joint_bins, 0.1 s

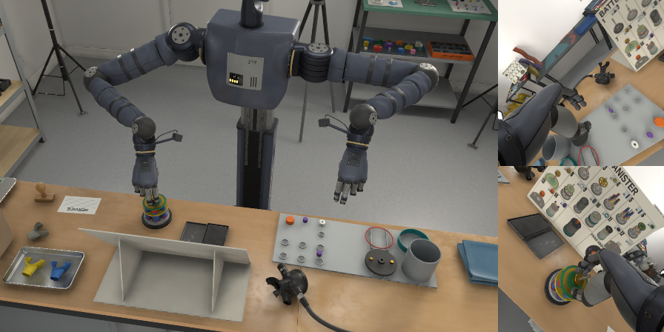R joints 51 58 -70 120 42 -60 43, 489 -191 100, -1 -2 -100, 93 38 -1, 30, tips 15 24 124, 24 68 125, 6 69 126, -10 41 61, -22 40 55. L joints 88 94 -88 128 67 -60 41, 440 379 235, 0 0 -100, -100 0 0, 31, tips 15 -24 125, 24 -70 126, 6 -70 125, -10 -40 66, -21 -39 59. Torso joints 829. Base. Camera 1375 335 1112, -73 -18 -66, -26 96 3

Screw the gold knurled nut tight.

138 131 120 118 163 142 79 81 128 128 128 128 128 128 128 128 128 128 128 129 128 128 128 128 128 128 128 128 128 128 81 128 128 128 128 128 128 128 128 128 128 128 128 128 128 128 128 128 128 128
